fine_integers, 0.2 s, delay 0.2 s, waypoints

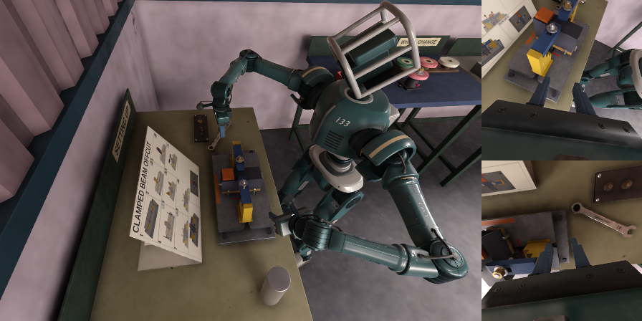R 449 -254 165, 0 1 -100, -13 -99 -1, 34. L 408 206 185, -1 -72 -69, -100 1 0, 44. Base. Camera 712 516 896, -29 -60 -75, -92 38 5
44948,-25408,16532,-31251,2090,57,3433,40842,20625,18484,17425,-17502,7353,4427,0,0,0

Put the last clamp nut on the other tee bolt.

46242,-35264,13643,-31276,2027,29,3433,40832,20544,18493,17427,-17510,7357,4427,-11,5,-3
